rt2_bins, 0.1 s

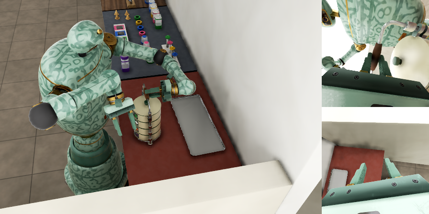R 405 -272 1185, 43 -37 -82, -65 -76 0, 54. L 371 59 1083, -87 -49 -5, 5 2 -100, 21. Base. Camera 777 -999 2134, -21 67 -71, 95 32 2

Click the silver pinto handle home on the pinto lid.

0 128 128 128 128 128 128 129 128 128 126 128 128 128 255 128 128 128
